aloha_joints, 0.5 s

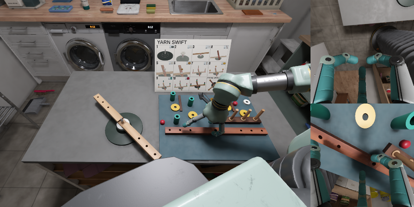R joints 92 79 -120 128 -131 81 -36, 315 -384 60, -1 0 -100, -41 -91 0, 97, tips 0 -105 133, 28 16 147, -28 16 146. L joints 120 65 -106 123 -110 114 -70, 381 318 295, 0 0 -100, 3 -100 0, 22, tips 0 19 133, 17 -10 133, -16 -10 133. Torso joints 446. Base. Head -24 50. Camera 95 -31 627, 59 -26 -77, -40 -92 0
[2.102, 1.130, -1.842, 2.140, -1.928, 1.992, -1.215, 0.16, 0.000, 0.019, 0.133, 0.017, -0.010, 0.133, -0.016, -0.010, 0.133, 1.605, 1.374, -2.094, 2.242, -2.284, 1.410, -0.625, 0.68, 0.000, -0.105, 0.133, 0.028, 0.016, 0.147, -0.028, 0.016, 0.146, 0.446, 0.000, 0.000, 0.000, -0.413, 0.871]

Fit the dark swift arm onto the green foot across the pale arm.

[2.102, 1.130, -1.842, 2.140, -1.928, 1.992, -1.215, 0.16, 0.000, 0.019, 0.133, 0.017, -0.009, 0.133, -0.016, -0.010, 0.133, 1.591, 1.362, -2.095, 2.233, -2.288, 1.395, -0.611, 0.68, 0.000, -0.105, 0.133, 0.028, 0.016, 0.146, -0.028, 0.016, 0.146, 0.446, 0.000, 0.000, 0.000, -0.413, 0.871]
